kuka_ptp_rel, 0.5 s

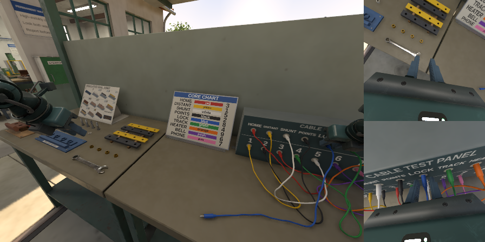R joints 119 71 -118 87 -106 56 38, 585 -501 175, 63 -20 -75, -29 -96 1, 26. L joints 115 87 -90 116 -95 80 29, 451 408 242, 59 -1 -81, -1 -100 1, 26. Torso joints 385. Base. Camera 121 11 464, 90 11 -43, 12 -99 0

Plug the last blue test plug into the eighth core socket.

R: PTP_REL {A1 5.72, A2 7.78, A3 3.28, A4 12.20, A5 -0.01, A6 8.16, A7 -1.82}
SET_base({forward -0.3, left 0.1, turn_left -0.04})
